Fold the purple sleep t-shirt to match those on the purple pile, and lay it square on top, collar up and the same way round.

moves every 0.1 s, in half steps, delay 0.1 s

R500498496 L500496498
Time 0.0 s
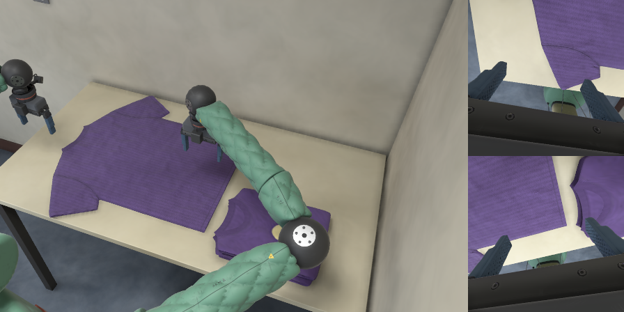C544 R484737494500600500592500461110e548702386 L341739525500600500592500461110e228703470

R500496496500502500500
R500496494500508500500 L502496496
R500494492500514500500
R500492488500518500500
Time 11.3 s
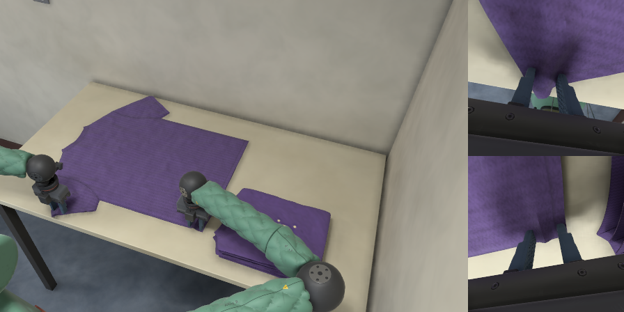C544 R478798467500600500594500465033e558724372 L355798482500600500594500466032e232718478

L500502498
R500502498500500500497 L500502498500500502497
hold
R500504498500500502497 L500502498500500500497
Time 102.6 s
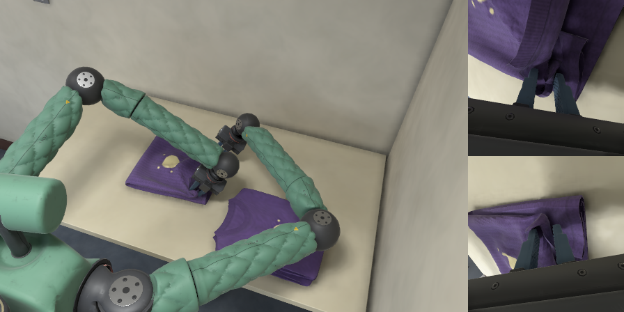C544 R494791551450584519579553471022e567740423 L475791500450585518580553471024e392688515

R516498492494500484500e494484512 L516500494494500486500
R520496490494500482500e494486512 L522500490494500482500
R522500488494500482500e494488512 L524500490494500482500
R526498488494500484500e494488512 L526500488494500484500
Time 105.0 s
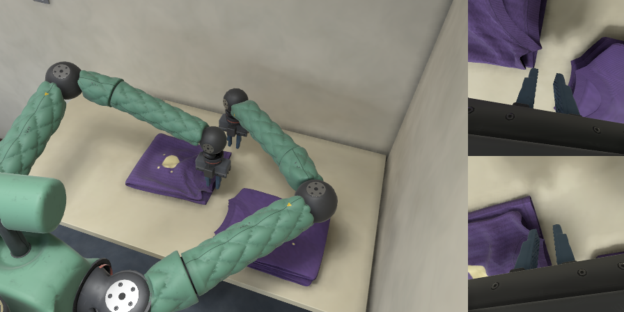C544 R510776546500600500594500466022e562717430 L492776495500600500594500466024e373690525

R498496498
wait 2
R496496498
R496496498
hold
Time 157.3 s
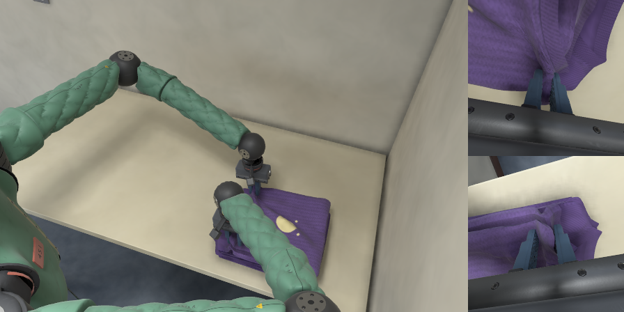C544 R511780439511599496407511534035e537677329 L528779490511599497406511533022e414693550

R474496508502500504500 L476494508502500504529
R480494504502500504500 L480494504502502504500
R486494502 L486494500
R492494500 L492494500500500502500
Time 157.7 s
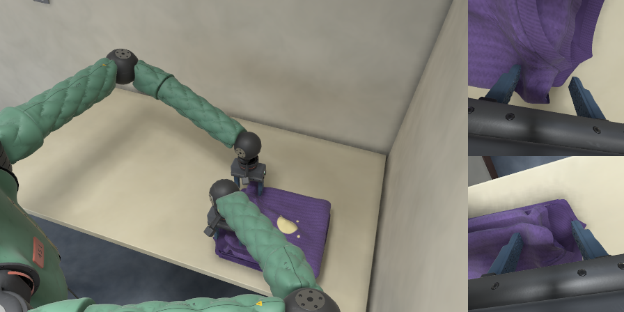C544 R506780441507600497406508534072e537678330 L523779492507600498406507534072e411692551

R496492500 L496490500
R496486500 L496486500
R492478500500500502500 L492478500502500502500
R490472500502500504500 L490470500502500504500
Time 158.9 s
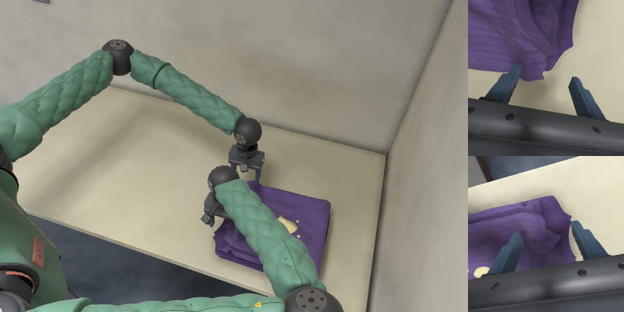C544 R502765442502600499406502534072e537671327 L520765493501600500406501534072e409684552

R498474498 L498474500500500502500
R498482498500500502500 L498482498
R500488500 L500488498
hold
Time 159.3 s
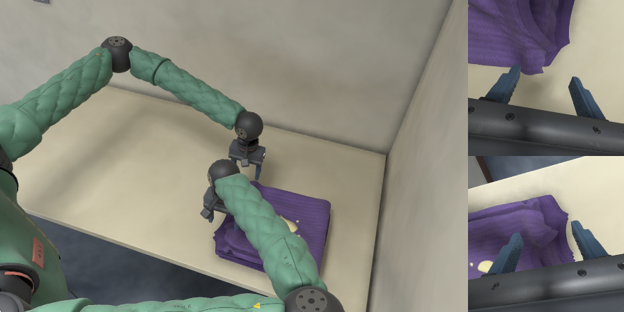C544 R502760442501600499406501534072e536668326 L520759493500600500406500534072e409681552

L498496498
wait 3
L500496496
L502498494
L502498494
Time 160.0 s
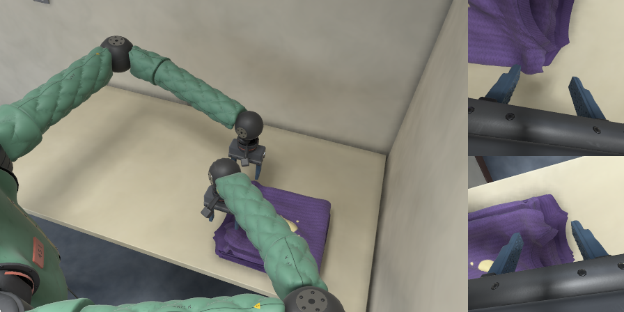C544 R502759442501600499406501534072e536668326 L520759493500600500406500534072e409681552

hold
hold
L498496498500496500500
L496496498500490500500
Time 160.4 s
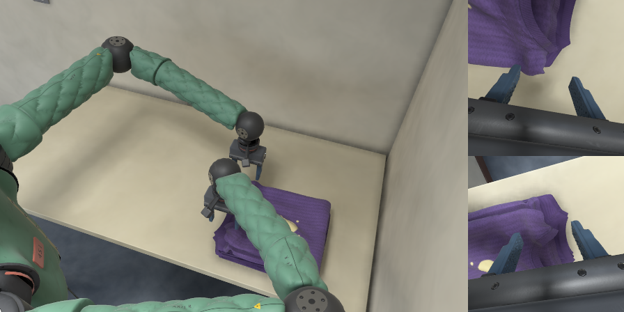C544 R502759442501600499406501534072e536668326 L520759493500600500406500534072e410681552

L494498498500484500500
L492498498500480500500
L490498498502474500500
L488498498502470500500e504502498
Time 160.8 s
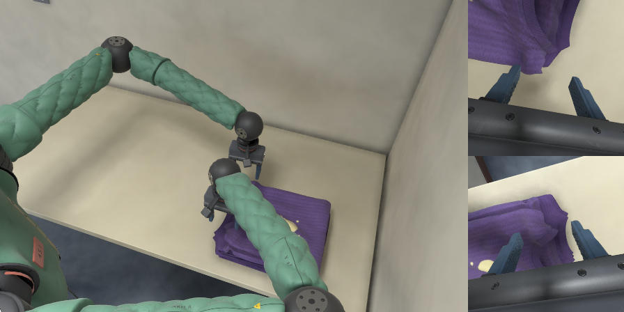C544 R502759442501600499406501534072e536668326 L519759493500600500403500524072e409681552

L488498498500468500500e504502498
L490498500500466500500
L490498498500468500500
L488498498500468500500
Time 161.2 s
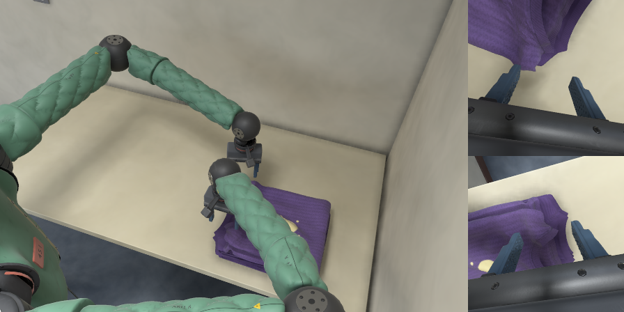C544 R502759442501600499406501534072e536668326 L517759493500600500400500501072e408680553

L488498498500468500500
L488498498500468500500
L488498500500466500500e504502498
L488498500500466500500
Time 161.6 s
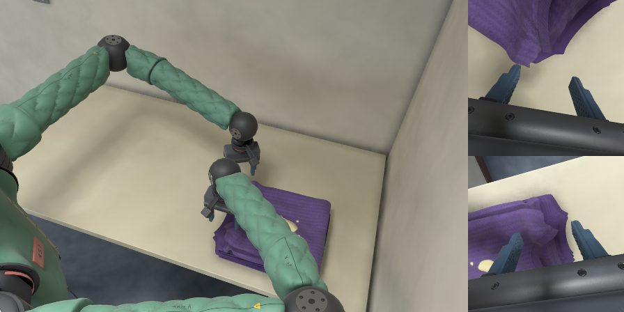C544 R502759442501600499406501534072e536668326 L515759493500600500403500478072e406681554

L490496498500468500500
L488498498500468500500
L488498498500466500500
L488498498500466500500
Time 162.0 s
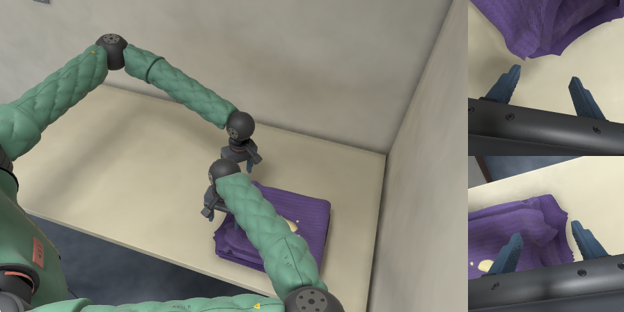C544 R502759442501600499406501534072e536668326 L513760493500600500411500454072e404681554

L490496498500468500500
L488498498500468500500e508502496
L488498498500468500500
L488498498500468500500
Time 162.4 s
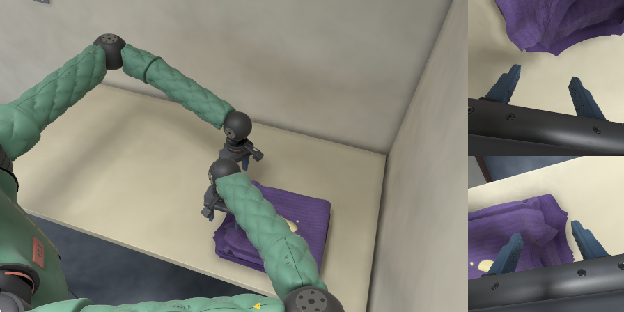C544 R502759442501600499406501534072e536668326 L511760493500600500425500434072e403680555

L488498498500468500500
L490498500500468500500
L490498500500468500500
L488498498500468500500
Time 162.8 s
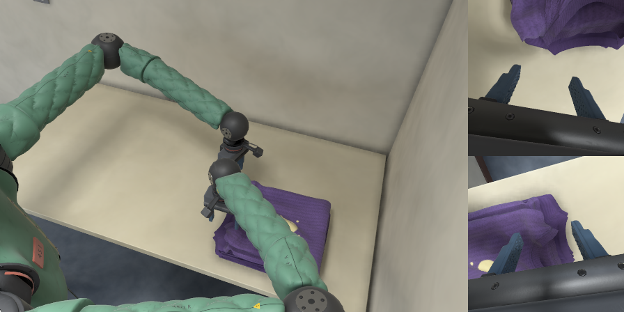C544 R502759442501600499406501534072e536668326 L508760493500600500443500418072e401681556

L490496496500472500500e508500496
L492496496500478500500
L494496498502484500500
L494498498502488500500
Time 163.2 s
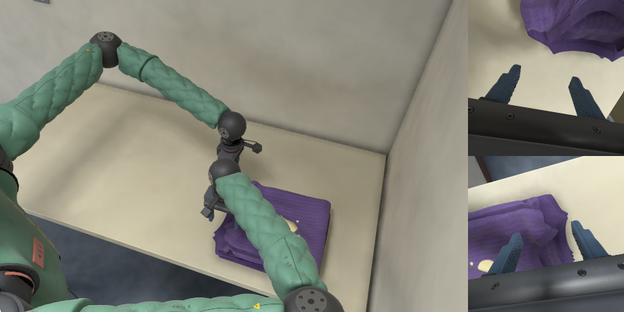C544 R502759442501600499406501534072e536669326 L507760493500600500461500408072e399680557

L498498498500494500500
hold
hold
hold
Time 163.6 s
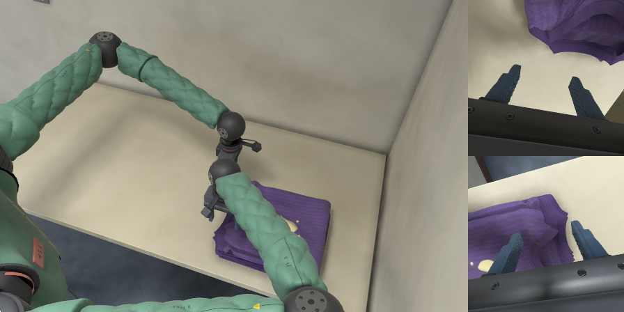C544 R502759442501600499406501534072e536669326 L506760494500600500466500406072e399680557

L498500498498500496460
L500504500498500492460
L502508502496500488460
L504512504494500482460
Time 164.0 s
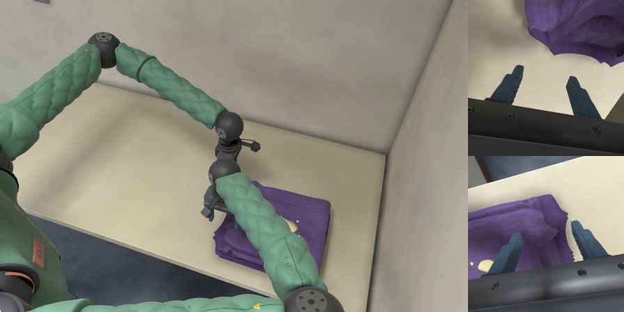C544 R502759442501600499406501534072e536669326 L506761494504600499466500406053e397681558

L506518504492500478471
L506520504492500476500
L508520502492500476500
L510522502490500474500
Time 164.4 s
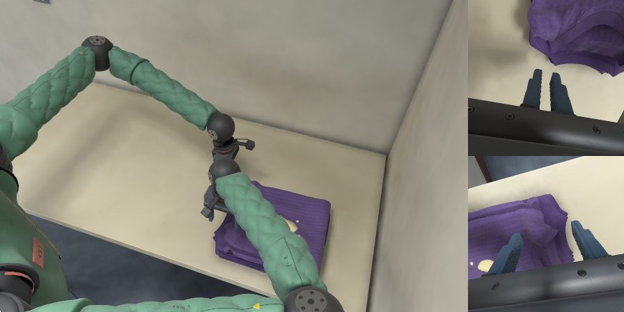C544 R502759442501600499406501534072e536669326 L508765495519598493466500406014e390686561

L512524500490500474500
L512522502492500476500
L514524500492500478500e484528504
L516526498492500478500
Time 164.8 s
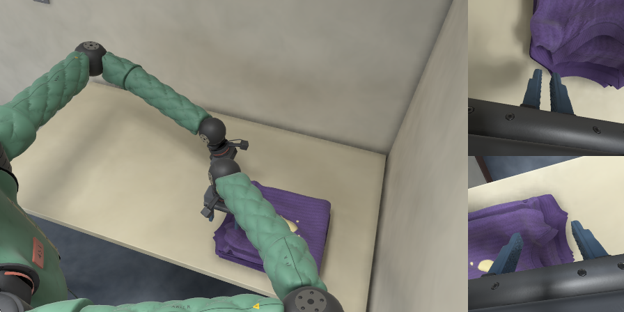C544 R502759442501600499406501534072e536669326 L511771496536592487466500406014e383693563

L516522498494500480500
L514520496494500482500
L512514496496500486500
L508510496498500490500
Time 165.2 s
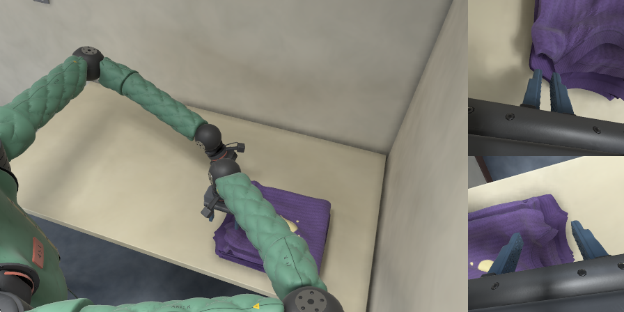C544 R502759442501600499406501534072e536669326 L514776496548586482466500406014e379698564

hold
L500500498
hold
hold
R500498496500500498460 L500492496
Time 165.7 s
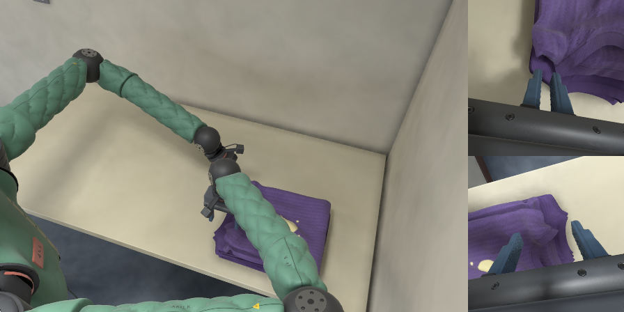C544 R502759442501600499406501534072e536669326 L515778496551584482466500406014e378700564

R502498496500500494460 L500484496500500502500
R504498496498500490460 L500478496
R508498496496500488460 L502474498500498504500
R510500494494500486475 L504472498502498504500
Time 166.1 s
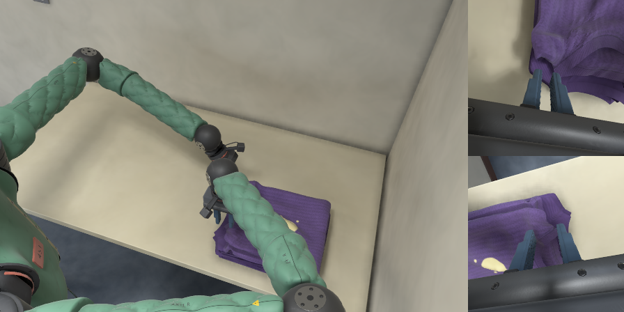C544 R503759442505600498406506534027e536667327 L515775496550585482466500406014e379699564

R512504492494500482500 L506470494502500504500
R512506492494500482500 L508474492502500504500
R512506494494500482500 L514478492500500504500
R512508494494500482500 L524480488
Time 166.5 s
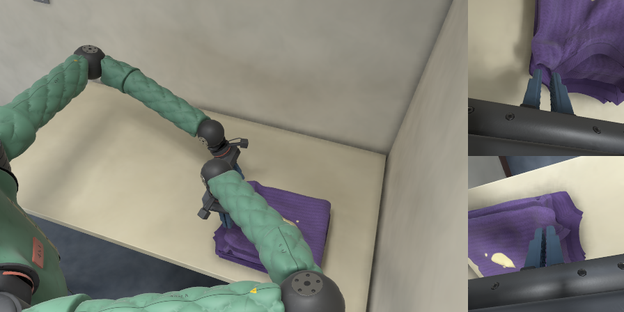C544 R506761441517598494408519534004e536664331 L517770495548586483467500406014e381697563

R512510494494500482500 L532482486e542494488
R512510492496500484500 L534488484
R512512492496500484500 L534494482
R512520492 L530502484
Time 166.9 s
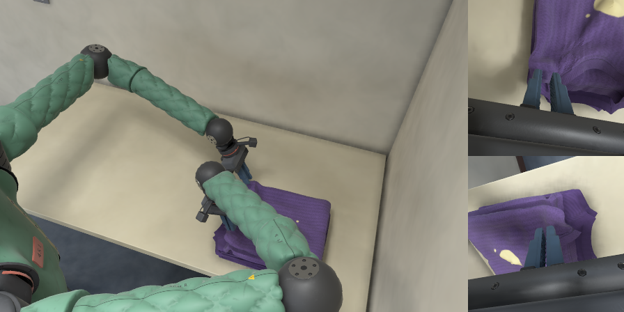C544 R509763440529595490411531533004e535662337 L524767493547587482466499406014e387695561

R510526494498500496500e502516514 L526504488
R508526494 L518506492
R506518496 L512506492
R502510496
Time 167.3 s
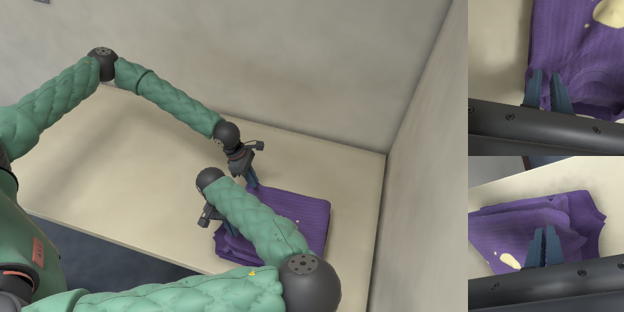C544 R511769439532594488412534532004e535664339 L529769491547587482466499406014e393696559

hold
hold
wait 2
L500498496
R500498496
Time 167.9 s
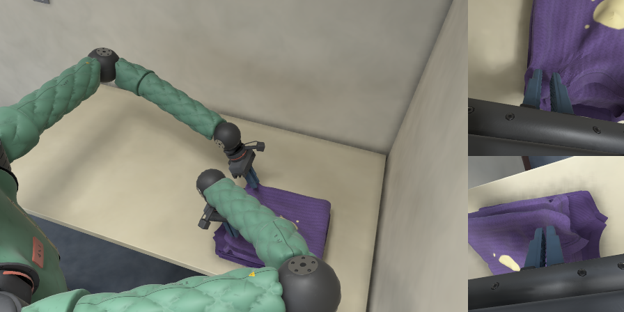C544 R511770439532594488412534532004e535665339 L529769491547587482466499406014e394696559

L500498496
R500498496 L500496496
hold
hold
hold
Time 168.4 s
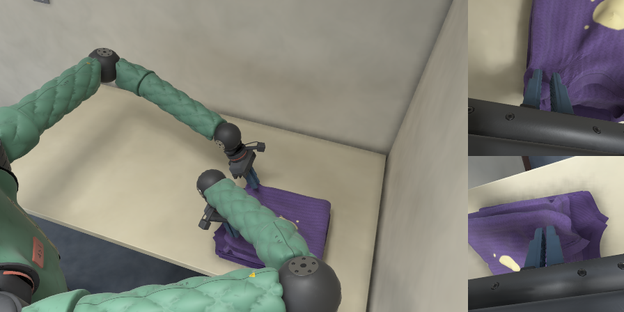C544 R511770439532594488412534532004e535665339 L529769490547587482466499406014e394696559

hold
L500498498
R500500498 L500500498502500500500
R500504498 L498504498
R498508498 L496506498
R496508500 L496508498
R496508500 L496508498
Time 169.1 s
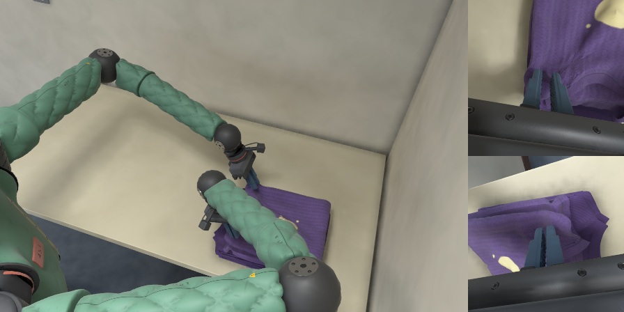C544 R511771439532594488412534532004e535666339 L529771491547587483466500406014e394697559

R496508498 L496508498502500500500
R496508498 L496508498
R496508500 L496508498
R496508500 L494508500
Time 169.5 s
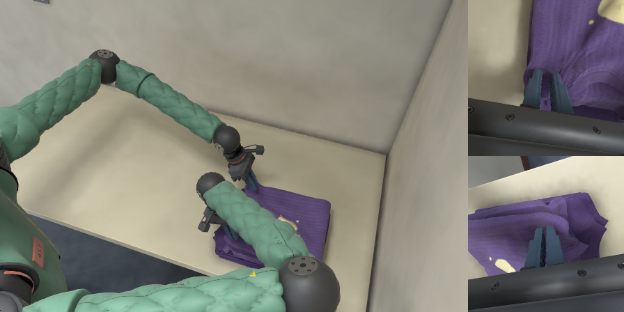C544 R511773439532594488412534532004e536667340 L529773491547587484466500406014e394698559

R494508500 L494508500
R492508500 L494508498
R492508500 L494508498
R494508498 L494506500e510502496
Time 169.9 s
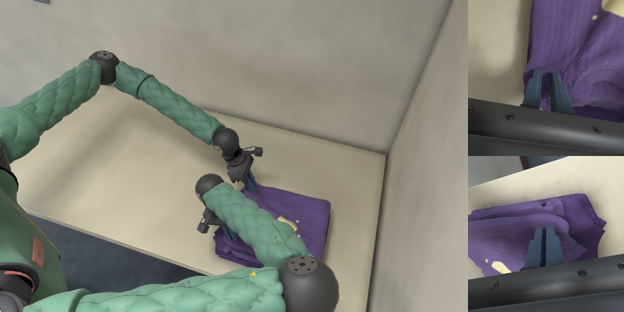C544 R510776440532594488412534532004e536669341 L528775491547587484466500406014e393699559

R494506498 L494506500
R494506500 L494506498
R494506500 L492508498
R494506500 L494508500
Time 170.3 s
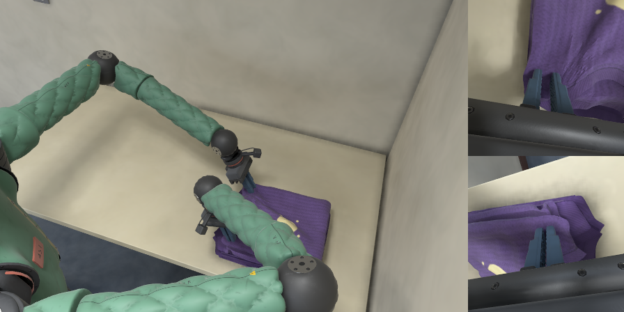C544 R509778440532594488412534532004e536670342 L527777492547587484466501406014e393699559

R492506500 L494508500
R492508500 L492508498
R492508500e500510512 L492506498
R494508500e500508512 L494506500
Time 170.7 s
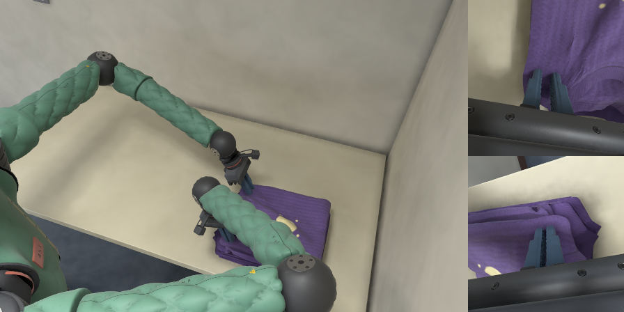C544 R507780441532594488412534532004e536671344 L525779492547587484466500406014e392700560

R494506500 L494506500
R494504498
L496502498
hold
